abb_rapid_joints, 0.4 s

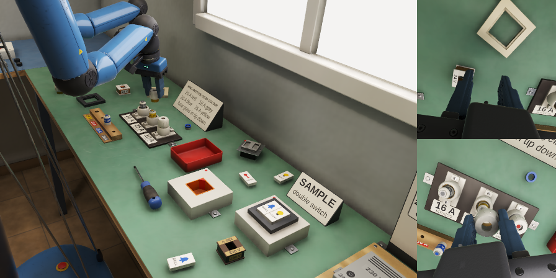R joints -35 11 93 0 -93 0, 461 51 133, 16 10 -98, 58 -82 1, 34. L joints 15 19 81 0 -100 -15, 534 337 122, 0 0 -100, -1 -100 0, 38. Torso joints 845. Base. Camera -29 -1013 635, 48 72 -50, 84 -54 4
T_ROB_R: MoveAbsJ [-35.0,10.9,93.3,-0.2,-93.3,-0.2], vmax, fine, tool0;
T_ROB_R: g_MoveTo 34.5;
T_ROB_L: MoveAbsJ [14.9,18.6,81.4,0.0,-99.8,-15.3], vmax, fine, tool0;
T_ROB_L: g_MoveTo 37.7;
Set_torso [845.0];
Set_base [0.0,0.0,0.0];

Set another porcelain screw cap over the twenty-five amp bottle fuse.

T_ROB_R: MoveAbsJ [-36.2,10.7,93.5,-0.1,-93.3,0.2], vmax, fine, tool0;
T_ROB_R: g_MoveTo 0.0;
Set_base [0.0,-0.1,0.0];
